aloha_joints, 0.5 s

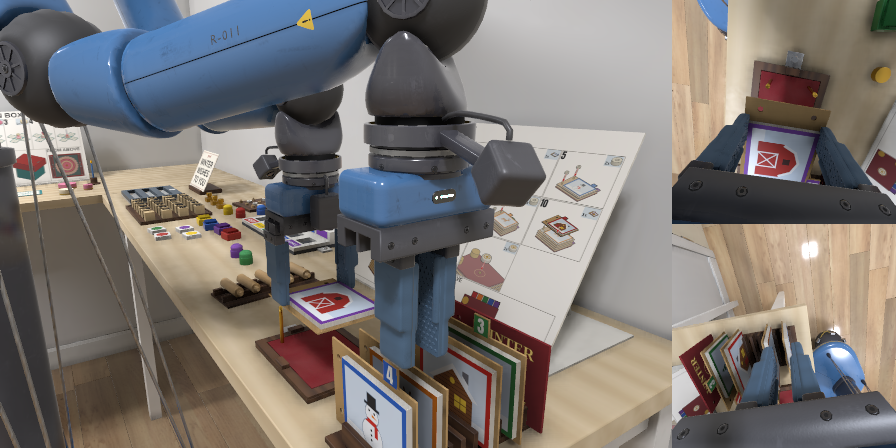R joints 14 37 66 0 -102 -145, 628 -353 146, 0 0 -100, -75 -66 0, 19. L joints -40 35 60 0 -95 -9, 506 -141 96, 0 0 -100, 75 66 0, 77. Torso joints 794. Base. Camera 633 -674 317, -18 95 -26, 98 18 -2
[-0.698, 0.606, 1.046, -0.003, -1.655, -0.151, 0.82, 0.244, 0.638, 1.145, -0.001, -1.781, -2.533, 0.20, 0.794, 0.000, 0.000, 0.000]

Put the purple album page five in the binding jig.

[-0.693, 0.542, 1.110, -0.010, -1.651, -0.156, 0.79, 0.244, 0.638, 1.145, -0.002, -1.782, -2.533, 0.20, 0.794, 0.000, 0.000, 0.000]
